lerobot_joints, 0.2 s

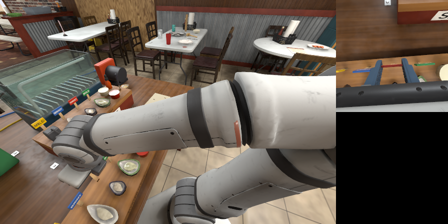R joints -57 -23 136 -6 42 13, 251 268 104, 29 32 -90, 74 -67 0, 39. Torso joints 261. Base. Camera -1 115 498, 67 -31 -68, -42 -91 0
{"j1.pos": -57.0, "j2.pos": -23.1, "j3.pos": 135.9, "j4.pos": -5.6, "j5.pos": 41.9, "j6.pos": 12.5, "grip.pos": 36, "t1.pos": 261.2, "forward.pos": 0.0, "left.pos": 0.0, "turn_left.pos": 0.0}

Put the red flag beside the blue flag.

{"j1.pos": -56.9, "j2.pos": -23.4, "j3.pos": 136.3, "j4.pos": -5.5, "j5.pos": 41.8, "j6.pos": 12.4, "grip.pos": 33, "t1.pos": 261.2, "forward.pos": 0.1, "left.pos": 0.0, "turn_left.pos": 0.0}
